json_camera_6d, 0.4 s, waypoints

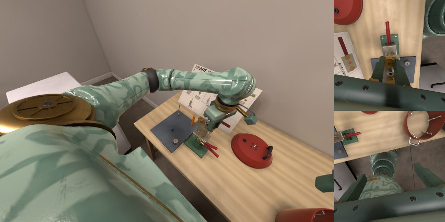R 278 138 134, 0 67 74, 70 53 -47, 110. L 195 64 468, 1 67 75, -90 32 -28, 22. Base. Camera 622, 0 -66 -75
{"right": {"position": [0.278, 0.138, 0.134], "rotation": [0.710, -0.523, 0.471, 0.704, 0.530, -0.473], "gripper": 0.110}, "left": {"position": [0.195, 0.064, 0.468], "rotation": [0.429, 0.672, -0.604, -0.903, 0.325, -0.280], "gripper": 0.022}, "base": [0.000, 0.000, 0.000]}

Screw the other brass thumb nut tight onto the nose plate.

{"right": {"position": [0.278, 0.138, 0.135], "rotation": [0.710, -0.523, 0.471, 0.704, 0.530, -0.473], "gripper": 0.110}, "left": {"position": [0.195, 0.064, 0.469], "rotation": [0.429, 0.672, -0.604, -0.903, 0.324, -0.281], "gripper": 0.037}, "base": [0.000, 0.000, 0.000]}
